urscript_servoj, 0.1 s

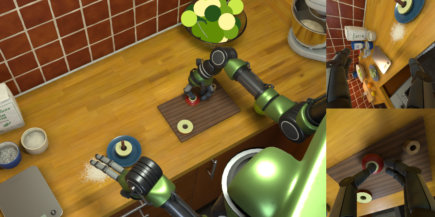R joints 5 10 82 36 -73 115, 569 -204 35, 0 0 -100, -57 -82 0, 20, tips 0 -19 145, 12 18 147, -12 18 147. L joints 10 -13 133 0 -108 0, 472 292 215, 77 14 -62, -61 -11 -78, 126, tips 0 75 145, 12 -74 147, -12 -74 147. Torso joints 816. Camera 9 536 1443, 37 -36 -85, -69 -73 1
servoj([0.0919, 0.1808, 1.4228, 0.6242, -1.2715, 1.9995]) # right
rq_move(215) # right
set_thumb([0.000, -0.019, 0.145]) # right
set_index([0.012, 0.018, 0.147]) # right
set_middle([-0.012, 0.018, 0.147]) # right
servoj([0.1798, -0.2338, 2.3203, 0.0000, -1.8869, 0.0003]) # left
rq_move(0) # left
set_thumb([0.000, 0.075, 0.145]) # left
set_index([0.012, -0.074, 0.147]) # left
set_middle([-0.012, -0.074, 0.147]) # left
set_torso([0.816])

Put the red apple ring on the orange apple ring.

servoj([0.0918, 0.1813, 1.3922, 0.6303, -1.2461, 1.9810]) # right
rq_move(214) # right
set_thumb([0.000, -0.020, 0.145]) # right
